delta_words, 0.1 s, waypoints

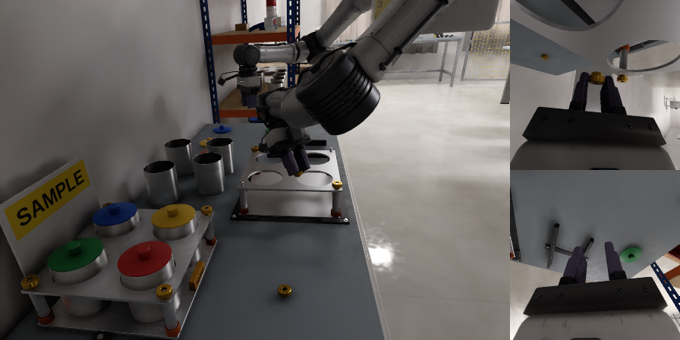R -36 292 1223, 0 100 0, -47 0 88, 32. L 87 338 725, 29 79 -54, 88 0 48, 23. Base. Camera 471, -2 42 91, 100 5 0

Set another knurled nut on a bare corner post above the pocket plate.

R right 0 tipaway 0 L right 48 up 5 away 90 ccw 30 close 8 B500500500
